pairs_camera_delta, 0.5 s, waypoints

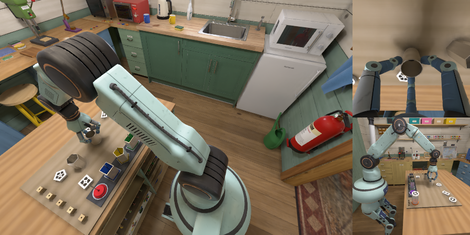R -436 87 687, 0 62 79, -81 46 -36, 45, tips 0 -30 147, 28 16 147, -26 15 147. Base. Camera 669, 0 -62 -78

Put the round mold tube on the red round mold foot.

position x=+16 y=-19 z=-80 rotation rx=-0.2 ry=+1.0 rz=+1.9 grip=-17 thumb thumb_x=+0 thumb_y=+10 thumb_z=-3 index index_x=-12 index_y=-7 index_z=-4 middle middle_x=+11 middle_y=-7 middle_z=-4 | base forward=+0 left=+0 turn_left=+0.0
